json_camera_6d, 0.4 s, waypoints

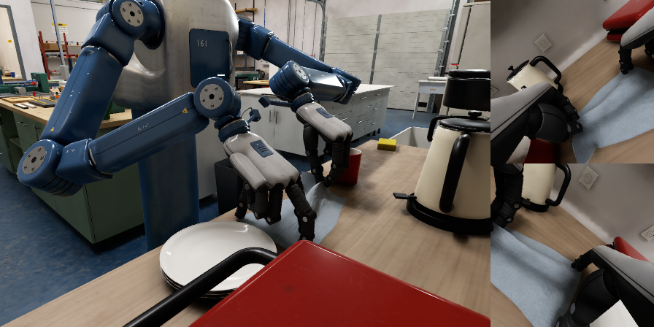R 53 127 629, 0 95 32, 76 21 -62, 136, tips 22 -18 175, 33 146 178, 9 147 177, -14 58 92, -31 55 84. L 206 38 787, 5 96 28, -74 -15 66, 0, tips 29 -59 177, 33 -81 177, 11 -69 178, -14 -61 80, -31 -59 73. Camera 344, 0 -95 -32
{"right": {"position": [0.053, 0.127, 0.629], "rotation": [0.651, -0.241, 0.720, 0.759, 0.210, -0.616], "gripper": 0.136, "thumb": [0.022, -0.018, 0.175], "index": [0.033, 0.146, 0.178], "middle": [0.009, 0.147, 0.177], "ring": [-0.014, 0.058, 0.092], "little": [-0.031, 0.055, 0.084]}, "left": {"position": [0.206, 0.038, 0.787], "rotation": [-0.675, 0.240, -0.698, -0.736, -0.152, 0.659], "gripper": 0.000, "thumb": [0.029, -0.059, 0.177], "index": [0.033, -0.081, 0.177], "middle": [0.011, -0.069, 0.178], "ring": [-0.014, -0.061, 0.080], "little": [-0.031, -0.059, 0.073]}}

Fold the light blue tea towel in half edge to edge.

{"right": {"position": [0.054, 0.131, 0.630], "rotation": [0.631, -0.253, 0.734, 0.776, 0.213, -0.594], "gripper": 0.131, "thumb": [0.022, -0.004, 0.178], "index": [0.034, 0.145, 0.178], "middle": [0.009, 0.145, 0.178], "ring": [-0.014, 0.057, 0.091], "little": [-0.030, 0.056, 0.082]}, "left": {"position": [0.207, 0.038, 0.787], "rotation": [-0.675, 0.240, -0.698, -0.736, -0.153, 0.659], "gripper": 0.000, "thumb": [0.026, -0.094, 0.162], "index": [0.030, -0.068, 0.172], "middle": [0.007, -0.054, 0.170], "ring": [-0.014, -0.061, 0.079], "little": [-0.030, -0.059, 0.073]}}
